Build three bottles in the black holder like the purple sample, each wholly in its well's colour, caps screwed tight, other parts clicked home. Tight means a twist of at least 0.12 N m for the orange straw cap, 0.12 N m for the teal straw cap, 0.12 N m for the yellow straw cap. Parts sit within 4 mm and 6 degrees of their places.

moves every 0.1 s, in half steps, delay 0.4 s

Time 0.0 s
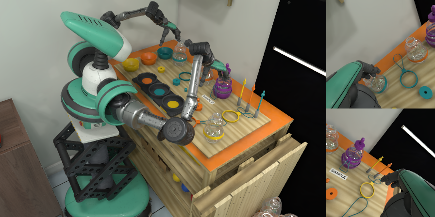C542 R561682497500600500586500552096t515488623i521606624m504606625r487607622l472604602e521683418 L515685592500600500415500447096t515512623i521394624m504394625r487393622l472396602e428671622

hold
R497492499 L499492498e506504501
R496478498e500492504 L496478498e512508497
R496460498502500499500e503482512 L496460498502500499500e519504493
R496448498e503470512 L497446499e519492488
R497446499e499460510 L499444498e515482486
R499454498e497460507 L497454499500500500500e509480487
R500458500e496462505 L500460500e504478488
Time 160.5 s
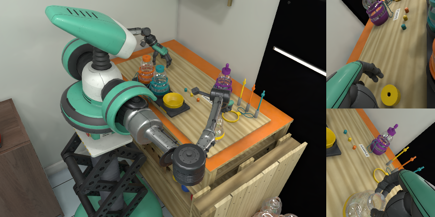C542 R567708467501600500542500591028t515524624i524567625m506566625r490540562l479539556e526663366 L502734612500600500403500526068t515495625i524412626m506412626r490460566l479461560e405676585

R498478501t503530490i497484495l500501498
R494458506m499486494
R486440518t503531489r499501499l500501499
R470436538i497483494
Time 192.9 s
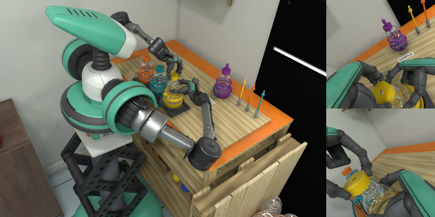C542 R521714524414534538541500591059t516514624i523588628m506589625r491541557l479540552e544692400 L519696526500600501430501429036t515481624i524429625m505430625r490458556l478458551e451652576

L508516509
L507520507t505464488
L501522502
L499522498
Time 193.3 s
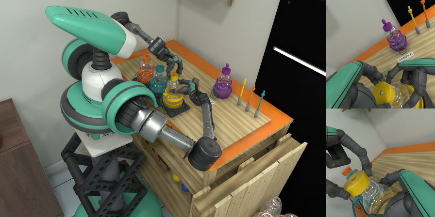C542 R521714524414534538541500591059t516514624i523588628m506589625r490542556l478541551e544692400 L519696526500600501430500429036t513481624i524430625m507430625r490457556l478458551e451653576

L499520498
L500512500
L500506500
Lt506464488
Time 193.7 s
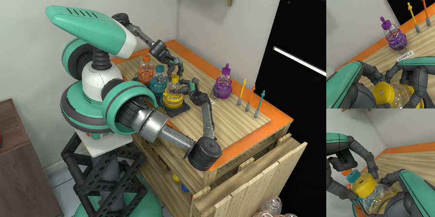C542 R521714524414534538541500591059t516514624i523588628m506589625r490542556l478541551e544692400 L520700527500600501430500429036t513481624i524430625m507430625r490457556l478458551e451655577

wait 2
L500502500500516500500
L500502500500534500500e468502517
L500502500498562501500
L499502498498586501500
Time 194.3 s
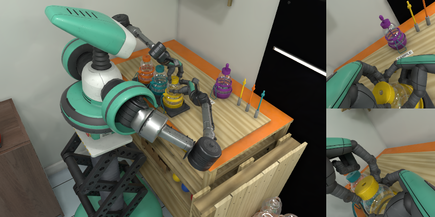C542 R521714524414534538541500591059t515514624i523588628m506589625r490542556l478541551e544692400 L520701527500600501430501429036t514481624i524430625m507430625r490457556l478458551e451656577

L499502498500600500500e420518531
L499502498499604498500
L501502497499604498500
L501502497499602498500
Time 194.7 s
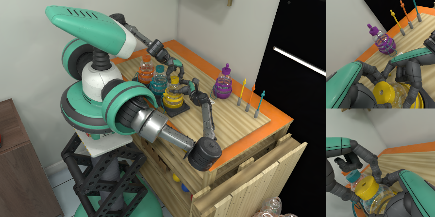C542 R521714524414534538541500591059t515514624i523588628m506589625r490542556l478541551e544692400 L520701527500600500416500446036t515481624i524430625m507430625r490457556l478458551e446656580

L499502498500602500500
L499502498498602501500
L499502498497604499500e531524492
L499502498497604499500
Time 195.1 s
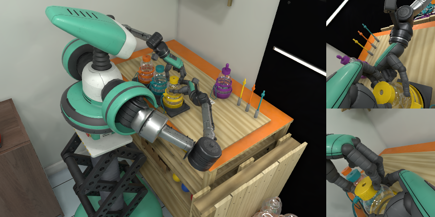C542 R521714524414534538541500591059t515514624i523588628m506589625r490542556l478541551e544692400 L520702526500600501402500522036t515482624i524430625m507430625r490457556l478458551e432660585

L499502498499604498500
L498502497500602500500
L498502497500602500500e577510465
L497502499498596501500
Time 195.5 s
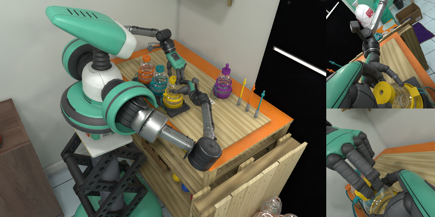C542 R521714524414534538541500591059t515514624i523588628m506589625r490542556l478541551e544692400 L520702526500600500440500580036t516481624i524430625m507430625r490457556l478458551e434665584

L497500499498564501500
L499500498500528500500
hold
L498500501500502500500
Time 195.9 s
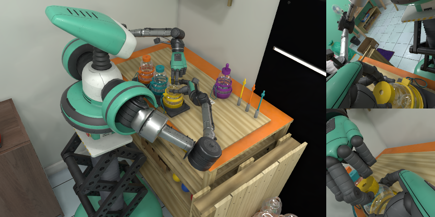C542 R521714524414534538541500591059t515514624i523588628m506589625r490542556l478541551e544692400 L520702526501600500505500600036t516482624i524430625m507430625r490457556l478458551e447669579

hold
hold
Lt502481496i499510498m499509497
Lt501500500i500501500m500501500
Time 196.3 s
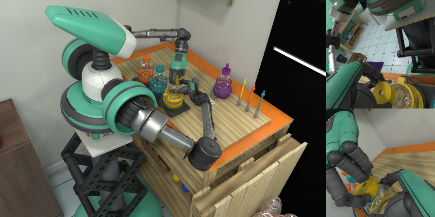C542 R521714524414534538541500591059t515514624i523588628m506589625r490542556l478541551e544692400 L520702526501600500525500597036t516482624i524430625m507430625r490457556l478458551e454669576

L499498498t500501500i500499500m500499500
Lt500501500i500498500m501498500
Lt500501500i500498500m500498500
L500500500500498500500t500501500i500497500m500497500
L500498500500484500500t500504500i500493500m500493500r500502504l500500502
L500498500500466500500t499503500i499494500l500501503e473494517
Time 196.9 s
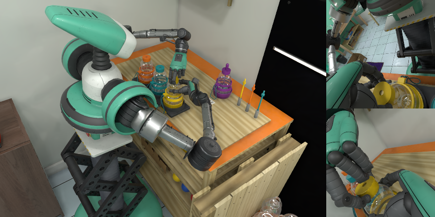C542 R521714524414534538541500591059t515514624i523588628m506589625r490542556l478541551e544692400 L520702526500600499525500597040t516484624i524429626m506429625r490457556l478458551e454669576

L498498501500438500500t499500500r500502507l501502506
L499500503500414500500
L501498502500402500500r500500504l500500503
L500498500500400500500t500499500r500500502l500500502e429478526
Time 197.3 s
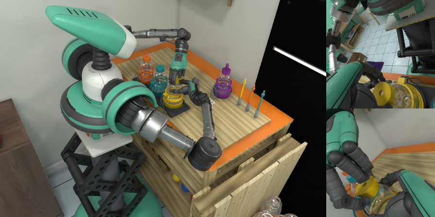C542 R521714524414534538541500591059t515514624i523588628m506589625r490542556l478541551e544692400 L520702526500600500522500598046t516486624i524425626m507425625r490458557l478458551e453669576

L502498499500400500500r500500502l500500502
L500500500499398498500
L500500500499398498500r500500501
L500500500499398498500
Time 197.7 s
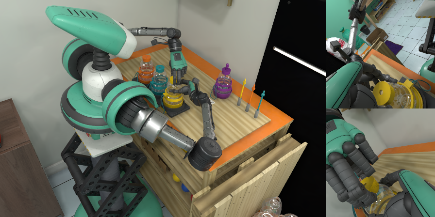C542 R521714524414534538541500591059t515514624i523588628m506589625r490542556l478541551e544692400 L520702526500600500469500595050t515487624i524421626m507421625r490460564l479460557e441668582

L500498500500398500500
L500498500500398500500e532472491
L501498502500398500500
L501500502500398500500
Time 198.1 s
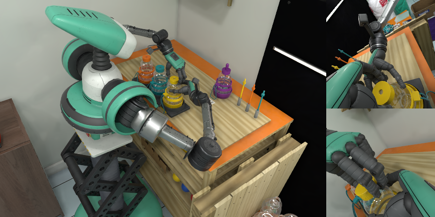C542 R521714524414534538541500591059t515514624i523588628m506589625r490542556l478541551e544692400 L520702526500600501415500552050t515486624i523421626m507421625r490460565l479460559e431663585

L501498502500398500500e584472464
L501500502501404502500m499500500l500501500
L501500502501436502500
hold
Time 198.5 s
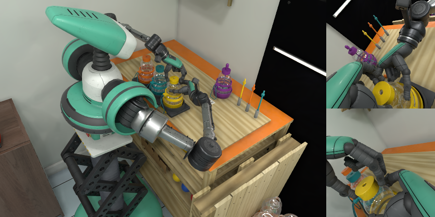C542 R521714524414534538541500591059t515514624i523588628m506589625r490542556l478541551e544692400 L520702526500600500401500485050t515486624i523421626m507421625r490460566l479460559e436657584

L498500501501494502500
hold
Rt501533492m499476496r500501500
hold
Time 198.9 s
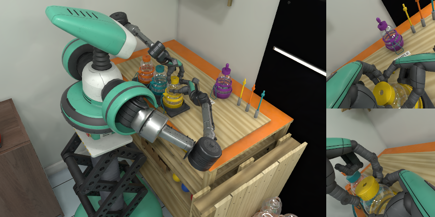C542 R521714524414534538541500591059t515514624i523588628m506589625r490542556l478541551e544692400 L521701527501600500428500431050t515486624i523421626m506421625r490460566l478461559e450654577

Lt500495500i500505500m500505500
hold
Lt500495500i500505500m500505500
Lt500501500i500505500m500505500
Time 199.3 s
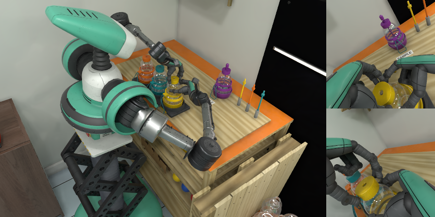C542 R521714524414534538541500591059t515514624i523588628m506589625r490542556l478541551e544692400 L520702527500600500430500429050t515486624i523421626m506421625r490460566l478461559e451653577

Lt500501500i500506500m500505500
Lt500499500i500501500m501500500
Lt501484497i500505498m500505498r500500499l501499499
Lt502471493i499511497m500511496r500500497l501499498
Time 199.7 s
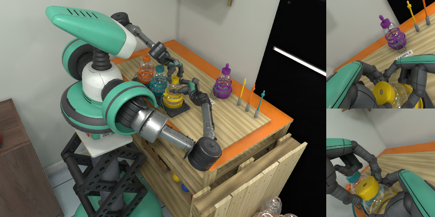C542 R521713524414534538541500591059t515514624i523588627m505589625r490543556l478541551e544692400 L520702527500600500430500429042t515483625i523426626m506426625r490460566l478461559e451653577

Lt503463488i498517495m499516493l501500497
Lt503465489m499516494r500500497l500500497
L500500500500508500500t503465489i498519495m500518494r500500497
L500502500500524500500m500517494r500500497l500500498
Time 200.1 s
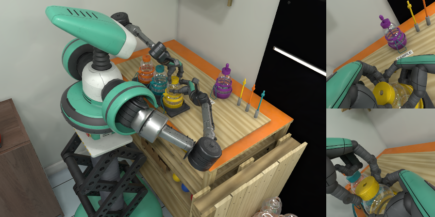C542 R521714524414534538541500591059t515514624i523588627m505589625r490543556l478541551e544692400 L520702527500600500430500429039t515483624i524428625m506428625r490460565l479461559e451653577

L500502500500548500500r500500497l501499498
L500502500500574500500e435514532
L500502500500594500500t504464488i497517495r500499497l500499498
L499502498500602500500
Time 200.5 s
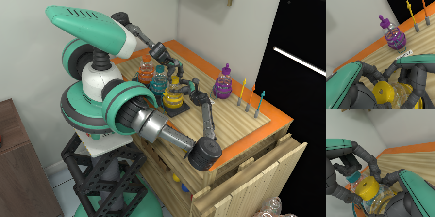C542 R521713524414534538541500591059t515514624i523588627m505589625r490543556l478541551e544692400 L520702527500600500430500429036t515480624i524429625m505429625r490460562l479461556e450654577

L499502498499602498500e436520519
L501502497499602498500r499499499l500499499
L499502498497602499500
L499502498498602501500
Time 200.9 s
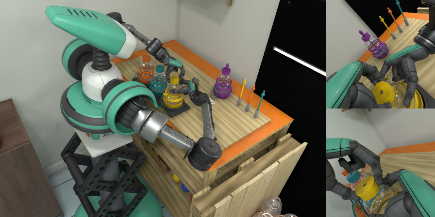C542 R521714524414534538541500591059t515514624i523588627m505589625r490543556l478541551e544692400 L520702526500600501405500469036t515481624i524430625m506429625r491459558l479459553e439656582

L500502500500600500500r500499499l500500499
L501502497499602498500
L499502498499602498500
L499502498500602500500e571518477
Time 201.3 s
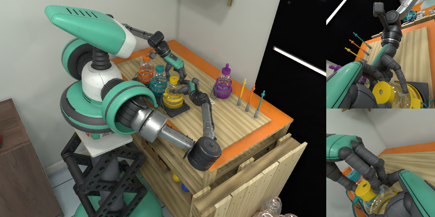C542 R521714524414534538541500591059t515514624i523588627m505589625r490543556l478541551e544692400 L520702526500600501408500539036t515481624i524429625m505429625r490458557l478458552e430660585

L499502498501602502500
L499502498501604502500
L499500498500582500500
L499500498500544500500
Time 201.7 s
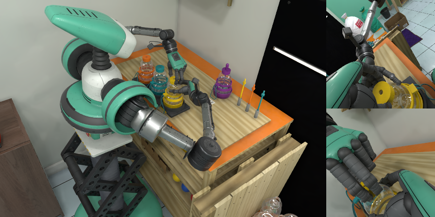C542 R521714524414534538541500591059t515514624i523588627m505589625r490543556l478541551e544692400 L520702526501600500455500589036t515481624i524429625m505429625r490458556l478458551e437666583

hold
L497502499501502502500
hold
L499500498t501472492i498513497m500512496e500492500
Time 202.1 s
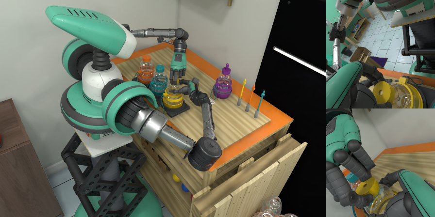C542 R521714524414534538541500591059t515514624i523588627m505589625r490543556l478541551e544692399 L520702526501600499519501598036t516481624i524429625m505429625r490457556l478458551e452669577

Lt500490498i499505499m500504499
L499498498t500501500i500499500m500499500
Lt500501500i500499500m500499500
Lt500501500i500498500m500498500
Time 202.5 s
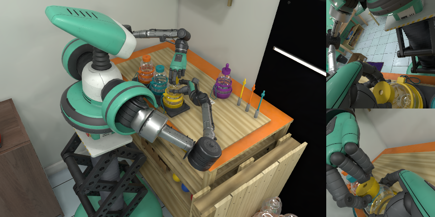C542 R521714524414534538541500591059t515514624i523588627m505589625r490543556l478541551e544692399 L520702526500600499525501597036t516481624i524429625m505429625r490457556l478458551e454669576

Lt500501500i500497500m500498500
L500500500500498500500t500504500i500494500m500494500r500501502l500501501
L500498500500486500500i500494500m500494500r500503503
L500498500500466500500t499501500m501496500r500502506l500501504
L500498500500438500500
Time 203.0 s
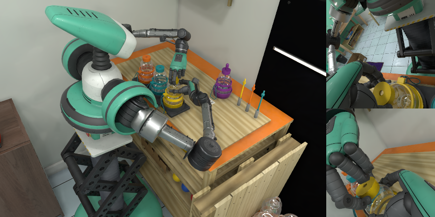C542 R521714524414534538541500591059t515514624i523588627m505589625r490543556l478541551e544692400 L520702526500600499525501597042t516485624i524427625m505427625r490457556l478458551e454668576

Rt500533491 L499500503500414500500t500498500r500500503l501501506e431492534
L499500503500400500500m500499500r500500502
L501498502500398500500t500499500r500500502l501501504
L502498499500398500500r500500502
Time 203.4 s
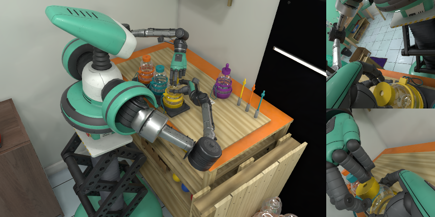C542 R521714524414534538541500591059t515514624i523588627m505589625r490543556l478541551e544692400 L520702526500600500515500599051t516488624i524421625m506421625r490460559l478460553e451668577

L502500499500398500500r500500502e451468512
L500500500499398498500r500500502
L501498502499398498500
L499500503500398500500
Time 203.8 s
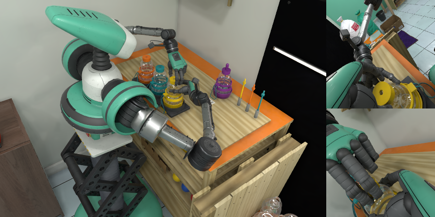C542 R521713524414534538541500591059t515515624i523588627m505589625r490543556l478541551e544692400 L520702526500600500445500583050t515486624i524421625m506421625r490460564l479461559e437666583

L501498502500404500500
L503498501499436498500e527476490
hold
hold
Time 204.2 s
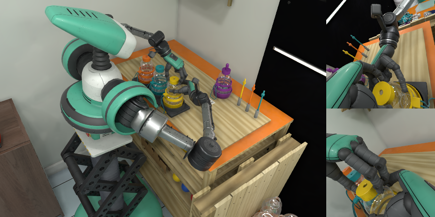C542 R521713524414534538541500591059t514515624i523588627m505589625r490543556l478541551e544692400 L520702526500600500404500527050t515486624i524421625m506420625r490460566l479461560e430660585

L498500501501500502500
hold
hold
Lt500495500i500505500m500505500
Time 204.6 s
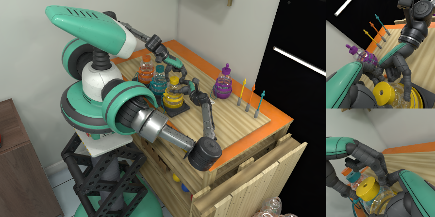C542 R521713524414534538541500591059t515515624i523588627m505589625r490543556l478541551e544692400 L521702526501600500400501491050t515486624i524421625m506420625r490460566l479461560e434656584

hold
Lt500495500i500505500m500505500
Lt500501500i500505500m500505500
Li500505500m500505500
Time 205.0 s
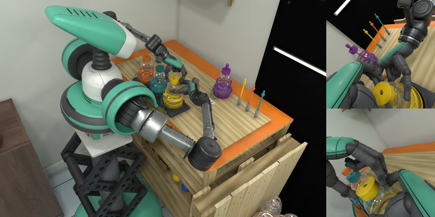C542 R521713524414534538541500591059t515515624i523588627m505589625r490543556l478541551e544692400 L521702526500600500400500491050t515486624i524421625m506421625r490460566l479461560e434655584

Lt500499500i499500500m501500500
Lt501484497i499504499m500504498r500499499l500500499
Lt502470493i499511497m499510496r500500497l500500497
Lt503463488i499517495m499516494l501500497
Lt503466489r500500497l501499497
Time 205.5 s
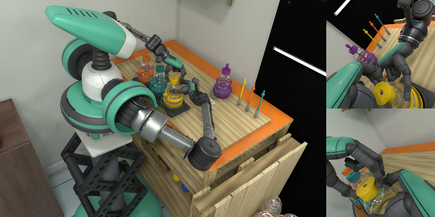C542 R521714524414534538541500591059t515515624i523588627m505589625r490543556l478541551e544692400 L521702526500600500400500491041t515485625i524428625m506428625r490460566l479461560e434655584

L500500500500508500500t503465488i498518495m500518494r500500497l501499497
L500502500500522500500r500500497
L500502500500548500500r500500497l500500498
L499502498500576500500
L499502498500594500500m499517494r500499497l500500498
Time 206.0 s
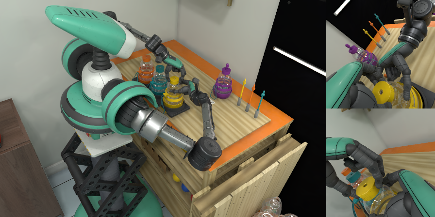C542 R521713524414534538541500591059t515515624i523588627m505589625r490543556l478541551e544692400 L520702526500600500400500491037t516480624i524429625m506428625r490460563l479461557e434655584

L501502497500600500500
L502502499499602498500
Rt502532492m501475496 L501502497497604499500r499499499l500499499
L499502498498604501500
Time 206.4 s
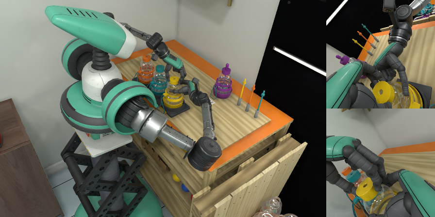C542 R521713524414534538541500591059t514515624i523588627m505589625r490543556l478541551e544692400 L520702526500600500402500522037t516480624i524429625m507428625r490460559l479460554e431658585

L498502497500604500500e571518477
L498502497500590500500t498465488r500499499l500499499
R500500500500500500500 L500500500500492500500t494465488m500514495
Lt491465488r500498499
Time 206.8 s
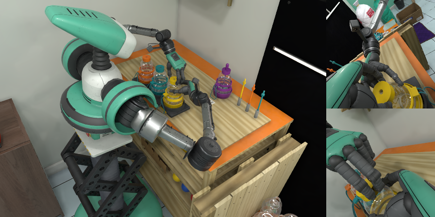C542 R521714524414534538541500591059t515514624i523588627m506589625r490543556l478541551e544692400 L520702526500600500439500579036t518480624i524429625m506429625r490459557l479460552e434664584

R498498501 L494498502
hold
hold
hold
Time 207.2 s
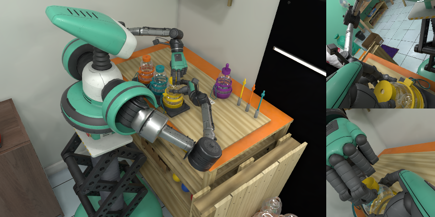C542 R521714524415534539542500591059t516514624i524588628m507588625r490543556l478541551e544692399 L521702526500600500479500598035t523481624i524428625m505432624r490458556l478458551e443667581

hold
Lt496465488
L500500500500504500500
L500500500500512500500
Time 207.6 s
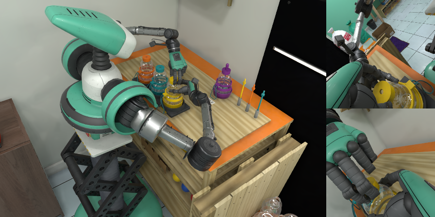C542 R521714524415534539542500591059t516514624i524588628m507588625r490543556l478541551e544692399 L520702526500600500466500594036t518480624i524428625m505429625r490457556l478458551e440666582

L499500498500520500500
L499500498500526500500
R500500500500500500500 L500500500500496500500
Rt500534491i499493500m500477496 Lt494465488
